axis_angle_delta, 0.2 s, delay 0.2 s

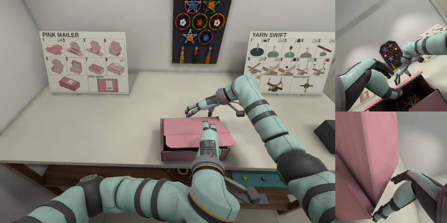R 628 -132 833, 22 20 -96, -12 98 17, 81, tips 13 -11 103, 18 87 105, 3 90 105. L 424 -120 952, 58 -26 -77, -81 -7 -59, 40, tips 13 -13 104, 18 -66 105, 3 -66 105. Base. Head 0 35. Camera 177 -1 1318, 70 0 -72, 0 -100 0

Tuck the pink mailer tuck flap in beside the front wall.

right position: 0.2 -0.9 1.0; rotation: 0.01 0.79 -0.61 5.7; thumb: 0.0 0.0 0.0; index: 0.0 0.2 -0.1; middle: 0.0 0.0 0.0
left position: -0.8 0.0 0.0; gripper: 4.0; thumb: 0.0 0.1 0.0; index: 0.0 0.0 0.0; middle: 0.0 0.0 0.0
